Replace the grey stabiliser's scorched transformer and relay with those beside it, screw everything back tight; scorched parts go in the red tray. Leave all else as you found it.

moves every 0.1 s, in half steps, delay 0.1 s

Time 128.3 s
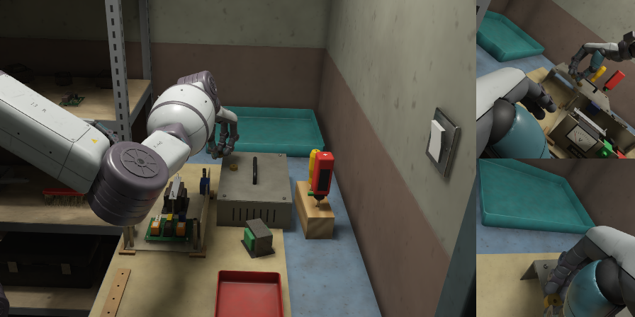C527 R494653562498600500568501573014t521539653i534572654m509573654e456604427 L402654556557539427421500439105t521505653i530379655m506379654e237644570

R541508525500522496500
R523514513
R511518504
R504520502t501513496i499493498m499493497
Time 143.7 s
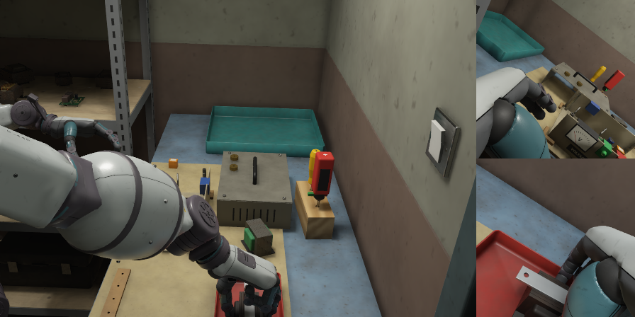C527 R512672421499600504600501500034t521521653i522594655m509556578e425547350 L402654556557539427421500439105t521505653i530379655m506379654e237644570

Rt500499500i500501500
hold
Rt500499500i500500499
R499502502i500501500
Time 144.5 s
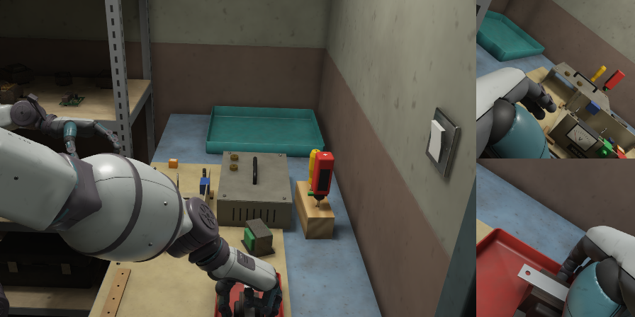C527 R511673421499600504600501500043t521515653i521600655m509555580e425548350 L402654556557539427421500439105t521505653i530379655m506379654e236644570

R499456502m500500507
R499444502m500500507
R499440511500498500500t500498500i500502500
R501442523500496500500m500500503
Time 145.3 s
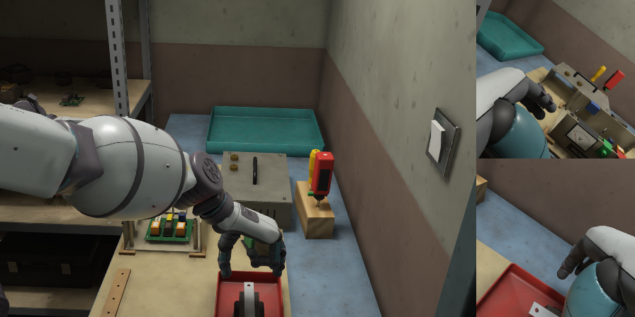C527 R513655435500600503600500508054t522507653i521609655m509555593e424544350 L402654556557539427421500439105t521505653i530379655m506379654e236644570

R519488620498480499500
R516490621498480499500
R515490618498480499500
R516490616498480499500e540586563
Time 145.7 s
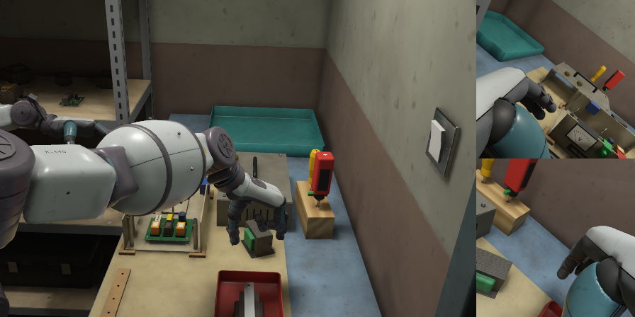C527 R517653462499600501597501523054t522507653i521609655m509555593e431566358 L402654556557539427421500439105t521505653i530379655m506379654e237644570

R514494603499482497500e537568561
R512504582499486497500
R506512551501490498500
R501522523
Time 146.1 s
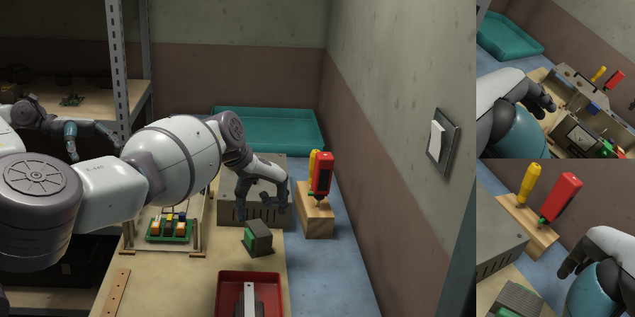C527 R520653482500600500594500535054t522507653i521609655m509555593e439582371 L402654556557539427421500439105t521505653i530379655m506379654e237644570

R502520505
R500512500500500500500
R500502500
hold
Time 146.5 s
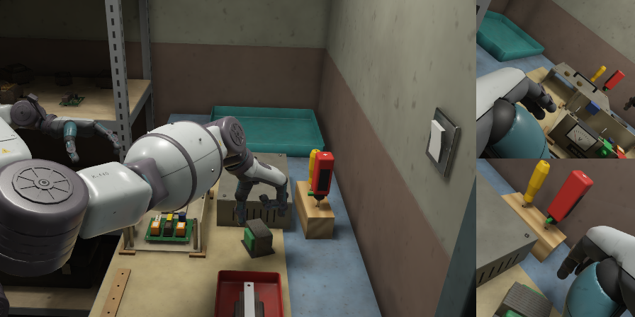C527 R520657483500600500593500536055t522507653i521609655m509555593e439586373 L402654556557539427421500439105t521505653i530379655m506379654e236644570

hold
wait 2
R501502498
L502500501
hold
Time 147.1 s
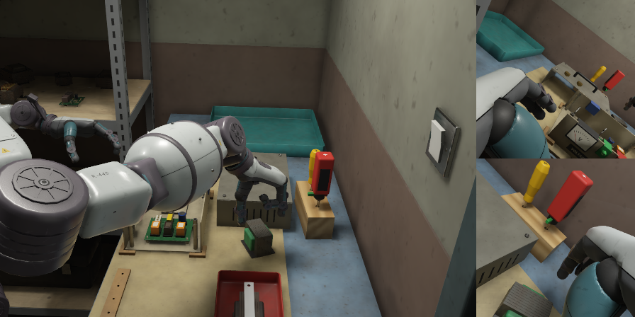C527 R520656483500600500593500536055t522507653i521609655m509555593e439586373 L402654556557539427421500439105t521505653i530379655m506379654e236644570

hold
hold
R497514510
R494530519 L500498500
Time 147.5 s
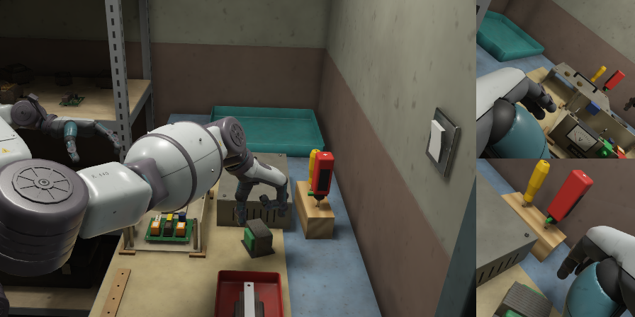C527 R520657483500600500593500536055t522507653i521609655m509555593e439586373 L402654556557539427421500439105t521505653i530379655m506379654e237644570

R495546522
R497550519
R496550511
R498544504
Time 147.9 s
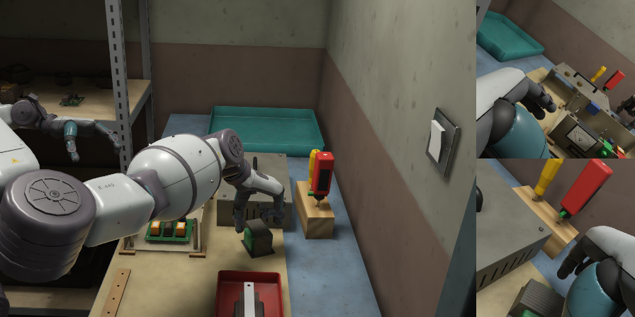C527 R519665487500600500593500536055t522507653i521609655m509555593e440592377 L402654556557539427421500439105t521505653i530379655m506379654e237644570

R498534499
R500522500
R500510500
R500504500
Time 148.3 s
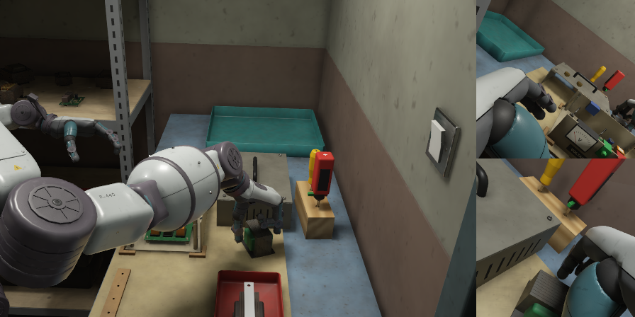C527 R518673488500600500593500536055t522507653i521609655m509555593e439596379 L402654556557539427421500439105t521505653i530379655m506379654e237644570

hold
Rt500501500i500499500
Rt500504500i500496500
hold
Rt500504500i500496500
Rt500504500i500496500
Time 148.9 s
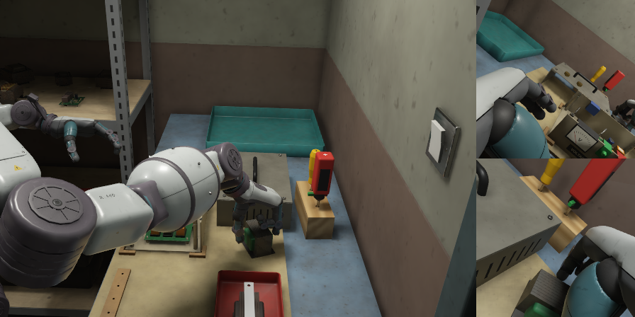C527 R518673488500600500593500536050t522510653i521606655m509555593e439596379 L402654556557539427421500439105t521505653i530379655m506379654e237644570

Ri500495500
Rt500504500i500495500
Rt500504500i500495500
Rt500504500i500495500
Rt500504500i500495500
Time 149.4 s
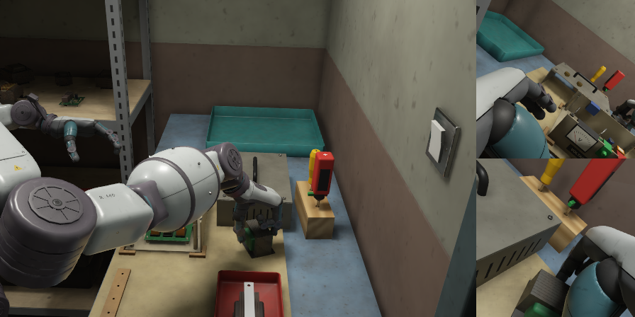C527 R518673488500600500593500536043t522514653i521600655m509555593e439596379 L402654556557539427421500439105t521505653i530379655m506379654e237644570

Rt500504500i500500499
Rt499504500i500501500
Rt499504500i500501500
Rt500505499i501494500
Rt501518497i502480497m500500497
